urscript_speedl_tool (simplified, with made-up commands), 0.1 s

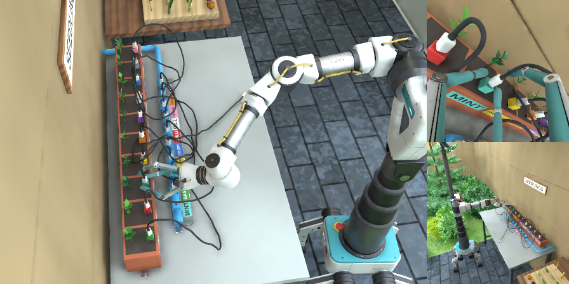R -227 1350 916, -91 36 19, 3 -39 92, 38, tips 0 -27 200, 21 12 200, -21 12 200. Base. Camera 2294, 0 78 62, 100 0 0

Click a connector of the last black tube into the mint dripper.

speedl(in_tool([0.006, 0.006, -0.004, -0.05, 0.00, 0.75]), a=5)
rq_move(196)
set_thumb([0.000, 0.022, -0.001])
set_index([0.000, 0.000, 0.000])
set_middle([0.000, 0.000, 0.000])
set_base([0.000, 0.000, 0.00])
